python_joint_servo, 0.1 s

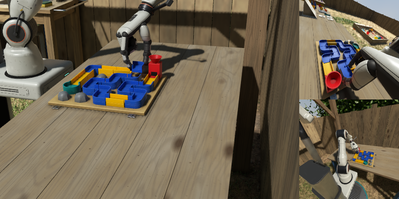R joints -19 21 99 -62 109 130, 541 24 73, 18 -17 -97, -69 -72 0, 28, tips 21 33 177, 21 100 178, 9 64 89, -14 61 80, -31 59 73. Torso joints 388. Base. Camera 971 -1283 545, -26 87 -42, 96 28 -1
arm.servo_j([-0.335, 0.374, 1.723, -1.078, 1.900, 2.271])
arm.gripper.move(0.028)
arm.move_thumb(0.021, 0.033, 0.177)
arm.move_index(0.021, 0.100, 0.178)
arm.move_middle(0.009, 0.064, 0.089)
arm.move_ring(-0.014, 0.061, 0.080)
arm.move_little(-0.031, 0.059, 0.073)
torso.move(0.388)
base.move(0.000, 0.000, 0.000)

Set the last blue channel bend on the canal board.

arm.servo_j([-0.333, 0.390, 1.737, -1.059, 1.864, 2.305])
arm.gripper.move(0.013)
arm.move_thumb(0.022, 0.045, 0.175)
arm.move_index(0.023, 0.088, 0.176)
arm.move_middle(0.009, 0.063, 0.089)
arm.move_ring(-0.015, 0.061, 0.080)
arm.move_little(-0.030, 0.059, 0.073)
